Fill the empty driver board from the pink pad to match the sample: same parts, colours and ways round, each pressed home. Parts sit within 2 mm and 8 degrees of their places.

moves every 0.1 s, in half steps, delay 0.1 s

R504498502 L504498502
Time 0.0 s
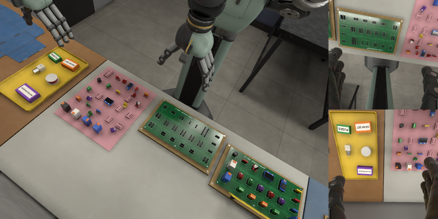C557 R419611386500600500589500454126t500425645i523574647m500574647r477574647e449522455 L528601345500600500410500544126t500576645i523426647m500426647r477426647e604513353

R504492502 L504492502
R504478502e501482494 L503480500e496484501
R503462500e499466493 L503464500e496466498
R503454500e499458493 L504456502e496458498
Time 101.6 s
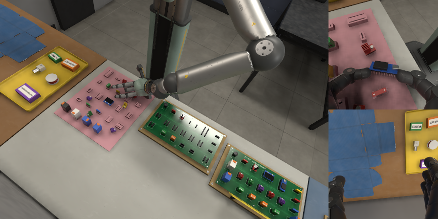C557 R345601434500600500582500443126t500425645i523574647m500574647r477574647e385511497 L488682394451566557582511557036t500528628i523400632m500474630r477401632e583585354

Lr500493494e501504501
Li500497497
hold
hold
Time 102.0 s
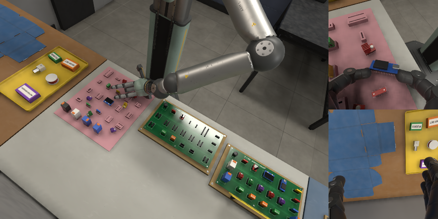C557 R345601434500600500582500443126t500425645i523574647m500574647r477574647e385512497 L488682394452566557582510557036t500528629i523397628m500475630r477395627e583585354

hold
Lt500498499m500503499
L501498501t500499500m500501500
Lt500501500m500499500
hold
Lt500502500m500498500
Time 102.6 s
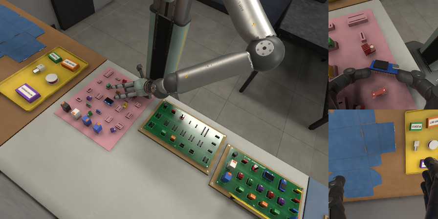C557 R345601434500600500582500443126t500425645i523574647m500574647r477574647e385512497 L488682394452566557582510557036t500528629i523397628m500474630r477394626e583585354

Lt500502500
Lt500505500m500495500r500501501
Lt500508505i500500501m500492505r500502502
hold
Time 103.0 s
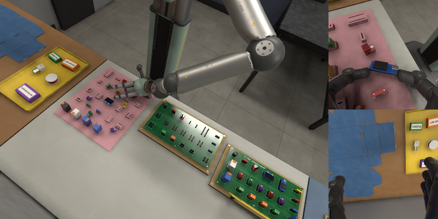C557 R345601434500600500582500443126t500425645i523574647m500574647r477574647e385512497 L488682394452566557582510557041t500530628i523397628m500472630r477394626e583585354

Lt500504504m500495504r500502502
hold
Lr500501501
hold
hold
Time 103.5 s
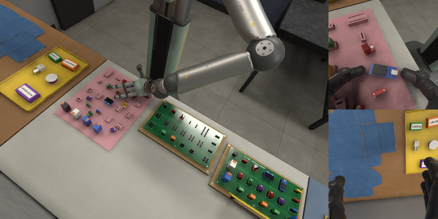C557 R345601434500600500582500443126t500425645i523574647m500574647r477574647e385512497 L488682394452566557582510557054t500537634i523397629m500465635r477397629e583585354

L501498501t500501500
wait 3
L501494501
L501490501
L501486501
L501480501
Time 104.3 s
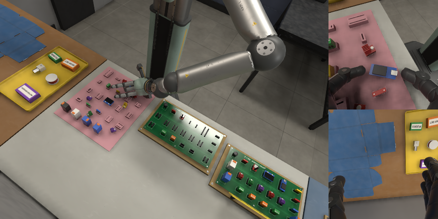C557 R345601434500600500582500443126t500425645i523574647m500574647r477574647e385512497 L488681394452566557582510557055t500537634i523397629m500465635r477397629e584585354

L501476501
L501472501
L500472500
L500476500
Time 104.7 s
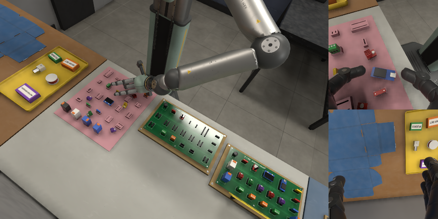C557 R345601434500600500582500443126t500425645i523574647m500574647r477574647e385512497 L488676394452566557581510557055t500537634i523397629m500465635r477397629e586583354

L501484501
hold
hold
hold
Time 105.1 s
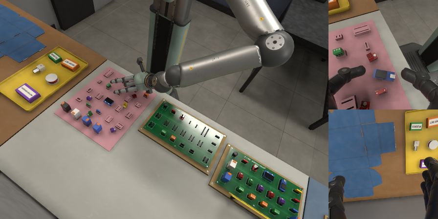C557 R345601434500600500582500443126t500425645i523574647m500574647r477574647e385512497 L488673394452566557581510557055t500537634i523397629m500465635r477397629e587581354

hold
L501498501
L501496501
L501494501
L501492501
L501492501
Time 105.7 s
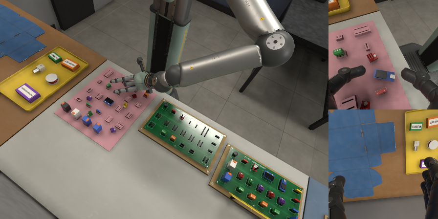C557 R345601434500600500582500443126t500425645i523574647m500574647r477574647e385512497 L488672394452566557582510557055t500537634i523397629m500465635r477397629e587581354

L501490501
L501488501501502501500
L500486500504518504500
L499488499507536507500
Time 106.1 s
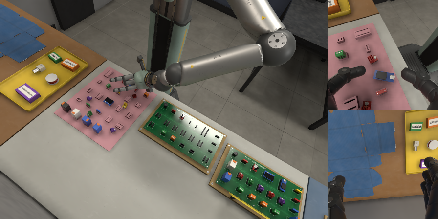C557 R345601434500600500582500443126t500425645i523574647m500574647r477574647e385512497 L488670394452565559583510555055t500537634i523397629m500465635r477397629e588580354

L496488499509558511500e402490465
L496488499511572515500e368484461
L494486497511576518500e350478468
L496486502511580521500e332468482
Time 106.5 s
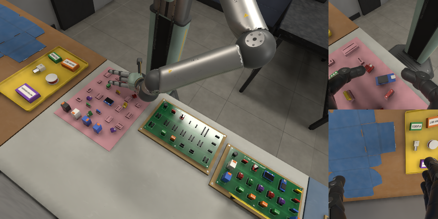C557 R345601434500600500582500443126t500425645i523574647m500574647r477574647e385511497 L488667393478557579597517515055t500537634i523397629m500465635r477397629e570578348

L496484502508578524500
L497484503507576525500
L499484501504578528500e337456530
L499486501500576530500e362464541
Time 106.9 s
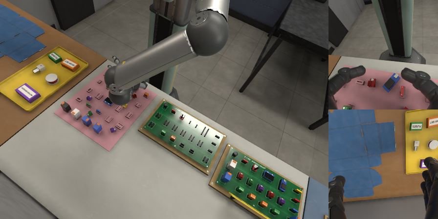C557 R345601434500600500582500443126t500425645i523574647m500574647r477574647e385511498 L487664394511552585589532468055t500537634i523397629m500465635r477397629e536570347

L499484504499574531500e387472543
L500482506500574535500
L503484506497572538500e436452534
L504484504495570538500e459452524
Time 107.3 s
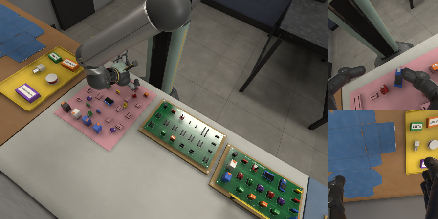C557 R345601434500600500582500443126t500425645i523574647m500574647r477574647e385511498 L487660394544561566543551425055t500537634i523397629m500465635r477397629e512562355

L506486505493570540500
L507490507492566544500e503456503
L507498507492564547500e518464495
L507506504491562549500e520464496
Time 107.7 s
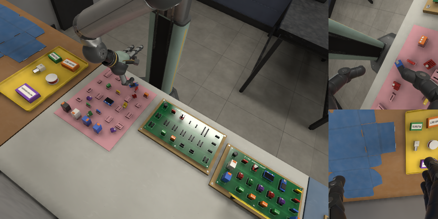C557 R345601434500600500582500443126t500425645i523574647m500574647r477574647e385511498 L488659394549579537483550415055t500537634i523397629m500465635r477397629e508551358

L507508504488560549500e524462495
L506508505487558553500
L506506505485556554500
L507506504485554554500e556492478
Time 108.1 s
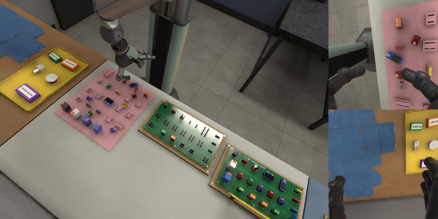C557 R345601434500600500582500443126t500425645i523574647m500574647r477574647e385511497 L489661394527596511432527432055t500537634i523397629m500465635r477397629e515543356

L507504504487544547500e568524467
L506502503490532537500e568544467
L503502500494516522500
hold
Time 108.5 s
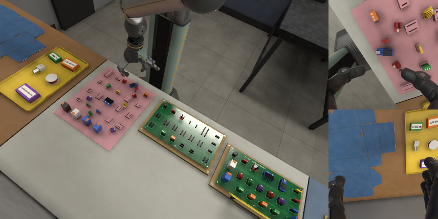C557 R345601434500600500582500443126t500425645i523574647m500574647r477574647e385511497 L489662395499600499411499454055t500537634i523397629m500465635r477397629e528546350

hold
L501500501
hold
L503500500
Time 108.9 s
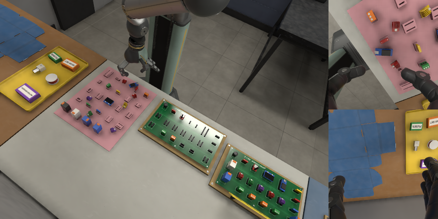C557 R345601434500600500582500443126t500425645i523574647m500574647r477574647e385511497 L489663395496600498411495455055t500537634i523397629m500465635r477397629e529547349

hold
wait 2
L504498501
hold
hold
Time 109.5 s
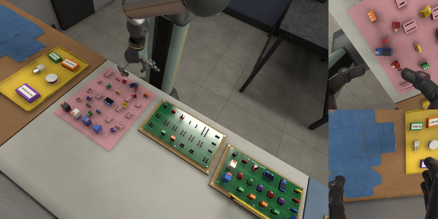C557 R345601434500600500582500443126t500425645i523574647m500574647r477574647e385511497 L489663394496600498411496455055t500537634i523397629m500465635r477397629e529547349

L503500500
hold
Lt500502502m500498502
Lt500511508m500489508
Lt500522512m500476512
Lt500533510m500472510
Lt500527505m500476505
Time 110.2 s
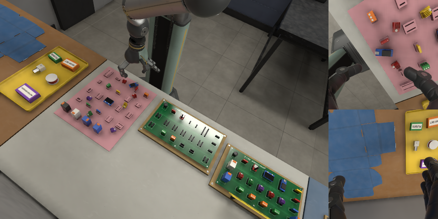C557 R345601434500600500582500443126t500425645i523574647m500574647r477574647e385511497 L489663394496600498411496455075t500547641i523397629m500454643r477397629e529547349

Lt500518500m500483500
Lt500508499m500491499
hold
hold
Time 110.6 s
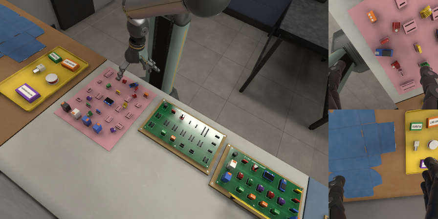C557 R345601434500600500582500443126t500425645i523574647m500574647r477574647e385511497 L489663394496600498411496455126t500575645i523397629m500426647r477397629e529547349

L503494500t500497500m500503500
L503490500t500493500m500507500
L501488501t500490500m500510500
L501490501t500490499m500511499
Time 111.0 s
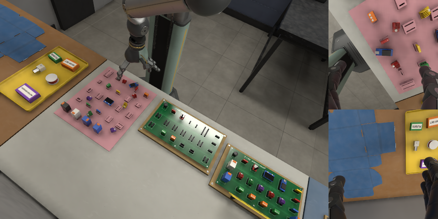C557 R345601434500600500582500443126t500425645i523574647m500574647r477574647e385511497 L489662394496600498411496455125t500572646i523397629m500429647r477397629e530547349

L501512501t500491499m500511499
L504534501t500493499m500511500
L504540501500502500500t500494499m500510500
L503532500t500494499m500511500
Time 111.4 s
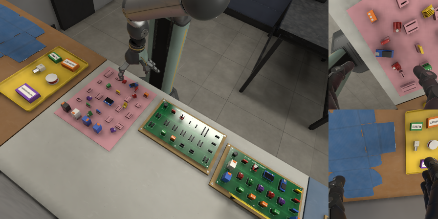C557 R345601434500600500582500443126t500425645i523574647m500574647r477574647e385511497 L489666395496600498411496455098t500560645i523397629m500445647r477397629e529549349

L503522500t500493500m500511500e504528496
L501512501t500492500m500512500e511526494
L504506501t500491500m500512500
Lt500491500m500512500
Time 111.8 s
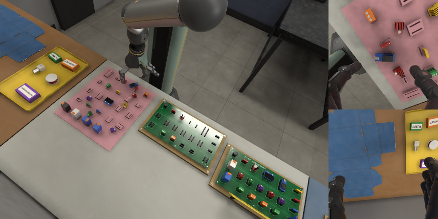C557 R345601434500600500582500443126t500425645i523574647m500574647r477574647e385511497 L489670394496600498410496456078t500553645i523397629m500458647r477397629e529555348

L501500501t500491500m500512500
Lt500491500m500512500
Lt500491500m500511500
Lt500491500m500505500
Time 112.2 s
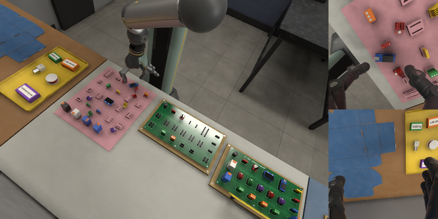C557 R345601434500600500582500443126t500425645i523574647m500574647r477574647e385511497 L489670394496600498410496456055t500544645i523397629m500471647r477397629e529556348

Lt500490500m500504500
Lt500489500
Lt500488500
Lt500498499i500501501m500505499
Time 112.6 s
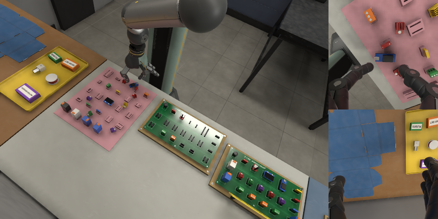C557 R345601434500600500582500443126t500425645i523574647m500574647r477574647e385511497 L489670394496600498410496456039t500533645i523397629m500476647r477397629e529556348

Lt500491498i500504503m500516495r500503502
Lt500498500i500501500m500499500r500501500
Lt500496500i500499499m500496501r500500499
L503500500t500498501r500498498
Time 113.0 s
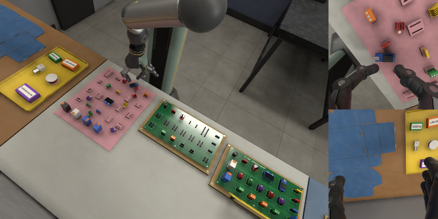C557 R345601434500600500582500443126t500425645i523574647m500574647r477574647e385511497 L489670394496600498410496456026t500527644i523400631m500483645r477399631e529556348

L503508500500498500500
L503518500r500500501
L503522500500498500500t500499500r500499500
L504522501
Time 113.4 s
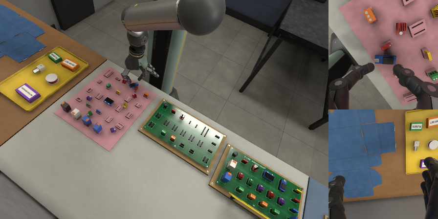C557 R345601434500600500582500443126t500425645i523574647m500574647r477574647e385511497 L489673394496600498411496455030t500526645i523397629m500478646r477397629e529558348

L504518501
L503514500e506520497
Lr500501500e508516497
L503502500
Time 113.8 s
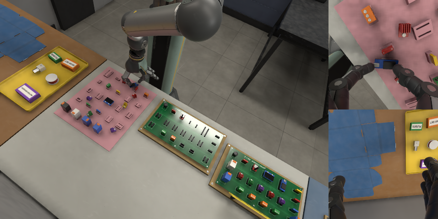C557 R345601434500600500582500443126t500425645i523574647m500574647r477574647e385511497 L489677394497600498411496455030t500525645i523397629m500477646r477397629e529562348

hold
Lr500496497
Lt500499500r500496497
Lt500495500m500504500
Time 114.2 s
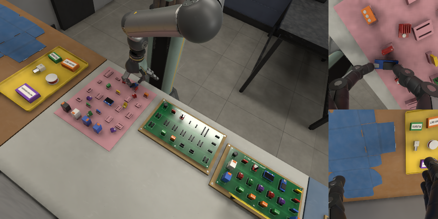C557 R345601434500600500582500443126t500425645i523574647m500574647r477574647e385511497 L489677394496600498411496455030t500525645i523397629m500477646r477399631e530563348

hold
Lt500495500m500499500
Lt500495500m500499500
Lt500495500
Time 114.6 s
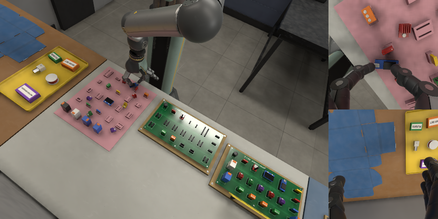C557 R345601434500600500582500443126t500425645i523574647m500574647r477574647e385511497 L489677394496600498411496455025t500521645i523397629m500478647r477399630e530563348

Lt500495500
Lt500495500
Lt500497499i500501501m500505499
Lt500495498i500503503m500510497r500501500
Li500505504m500511497r500501501
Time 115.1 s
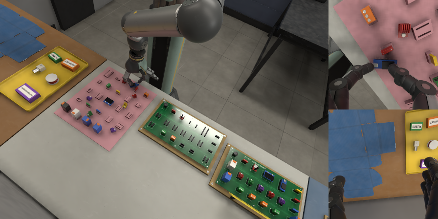C557 R345601434500600500582500443126t500425645i523574647m500574647r477574647e385511497 L489677394496600498411496455023t500518645i523397629m500477647r477399631e530562348

Lt500495498i500505504r500501501
Lt500493498m500509498r500501500
Lt500492497i500504503m500510497r500501501
L503500500i500505503m500511497
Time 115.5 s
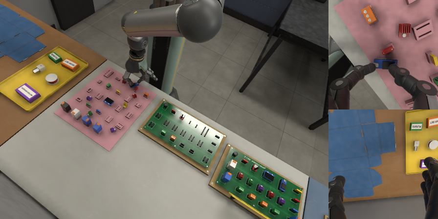C557 R345601434500600500582500443126t500425645i523574647m500574647r477574647e385511497 L489677394496600498411496455021t500518645i523402633m500480646r477401633e530562348

Lt500491496i500505504m500513496r500504503
L501498501t500490496i500504503m500514496r500502502
Lt500489496i500503502m500515495
Lt500488495i500503502m500517494r500502502
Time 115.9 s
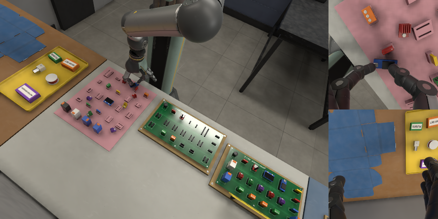C557 R345601434500600500582500443126t500425645i523574647m500574647r477574647e385511497 L489677394497600498411496455020t500518645i523408637m500480646r477404635e530562348

L503498500i500503502m500518493r500502502
L503496500t500487495i500503502m500519493r500502501
Lt500486494i500503502m500521492
L501496501t500485494i500503502m500522491r500501500
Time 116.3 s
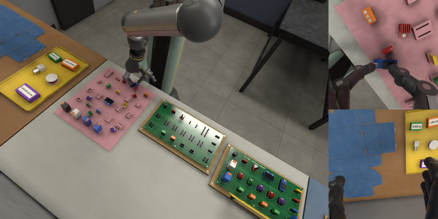C557 R345601434500600500582500443126t500425645i523574647m500574647r477574647e385511497 L489676394496600498411496455020t500518645i523411639m500480646r477407637e530562348

L501492501t500484494i500503502m500523491r500505503
L503486500t500483493i500503502m500524490r500507504
L504476498i500503501m500525489r500507504
L507466498t500482492i500502501m500527488r500507504
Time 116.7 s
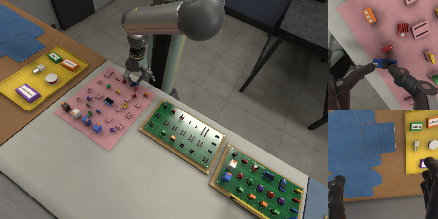C557 R345601434500600500582500443126t500425645i523574647m500574647r477574647e385511497 L489674394496600498411496455020t500517645i523414641m500479646r477412639e530561348

L518456489500496500500t500481492i500503501m500528488
L530448479500492500500t500481491m500529486r500504502
L551452465500488500500t500480491i500503502m500530486r500503502
L569460452500484500500t500479490i500503501m500531485r500503502e621484489
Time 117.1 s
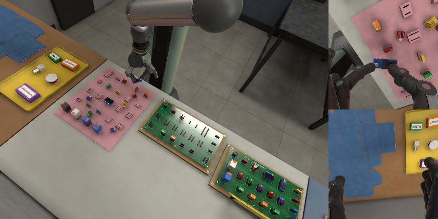C557 R345601434500600500582500443126t500425645i523574647m500574647r477574647e385511497 L494664391496600498413496451020t500517645i523418643m500479646r477417643e536554347

L588472437500482500500t500478490i500503502m500532484r500503502e654500497
L602484428499484499500
L607492424499484499500
L606498426500482500500i500502501r500502500
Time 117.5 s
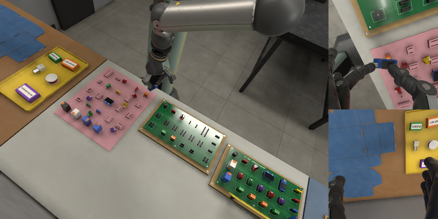C557 R345601434500600500582500443126t500425645i523574647m500574647r477574647e385511497 L513659376497600497420496441020t500517645i523420644m500479646r477420645e568552347

L604500425500482500500e663536568
L606500423499482499500
L607500424499482499500
L606498423499482499500
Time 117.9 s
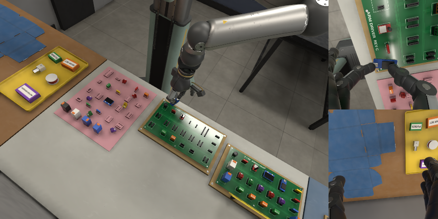C557 R346600434500600500582500443126t500425645i523574647m500574647r477574647e385511497 L536659360497600497428496430020t500517645i523422645m500479646r477422645e603559361

L604500425499482499500
L597502429499482499500
L584508441499482499500
L573518450499482499500
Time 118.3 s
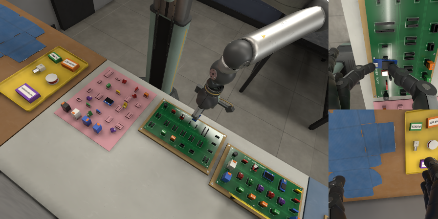C557 R346600434500600500582500443126t500425645i523574647m500574647r477574647e385511497 L558660344497600497438496421020t500517645i523422645m500479646r477422644e621565378

L554526462499484499500
L532532477499488499500
L514528491
L504520498499498499500
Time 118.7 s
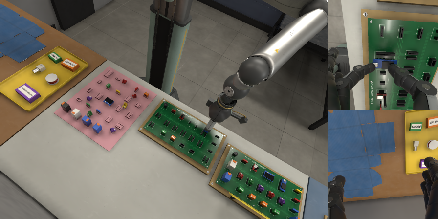C557 R346600434500600500582500443126t500425645i523574647m500574647r477574647e385511497 L568666337497600497447496415020t500517645i523422645m500479646r477422644e623566382

L500510503
hold
hold
hold
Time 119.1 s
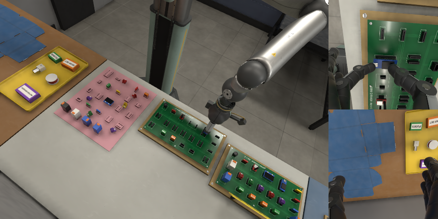C557 R345601434500600500582500443126t500425645i523574647m500574647r477574647e385511497 L568668336498600496447496415020t500517645i523422645m500479646r477422644e623566381

hold
hold
L499498501
L497498503
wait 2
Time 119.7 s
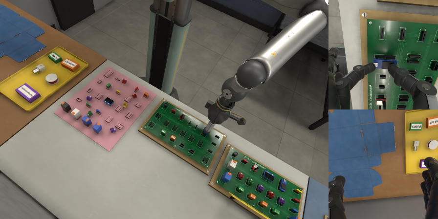C557 R345601434500600500582500443126t500425645i523574647m500574647r477574647e385511497 L568668336498600496447496415020t500517645i523422645m500479646r477422644e623566381

hold
L499498501
L496500499503498500500
L497504500
L499508501
L500508503
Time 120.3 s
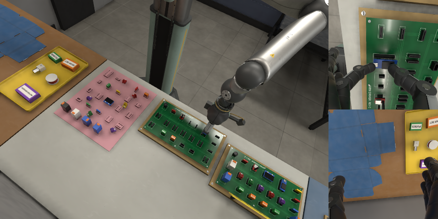C557 R346600434500600500582500443126t500425645i523574647m500574647r477574647e385511497 L567668336498600497448497415020t500517645i523422645m500479646r477422644e622566379

L500508503500500500500
L502512504
L502514504
L503518506
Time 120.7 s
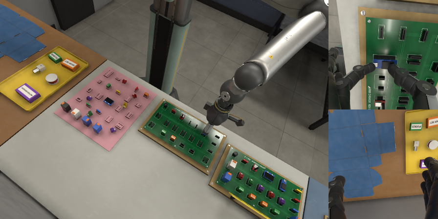C557 R345600434500600500582500443126t500425645i523574647m500574647r477574647e385511497 L567670336498600497448496415020t500517645i523422645m500479646r477422644e621566379

L503522506
L503526506
L505524507
L501498501
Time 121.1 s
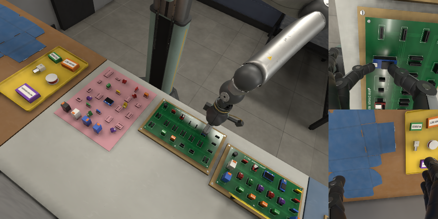C557 R345601434500600500582500443126t500425645i523574647m500574647r477574647e385511497 L567671336498600497448496415021t500517644i523422645m500479646r477422644e621566378

hold
hold
hold
hold
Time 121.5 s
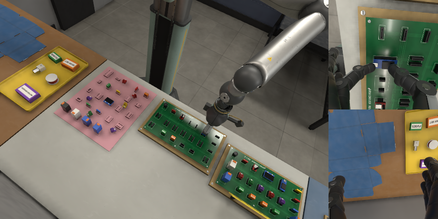C557 R345601434500600500582500443126t500425645i523574647m500574647r477574647e385511497 L567671336498600498448497415020t500517645i523422645m500479646r477422644e621566378

hold
L500500503t500481491i500498499m500529487r500498500
Lt500491496i500489494m500517494r500490495
Lt500503499i500482489m500503499r500482490
Lt500507500m500497501r500482489
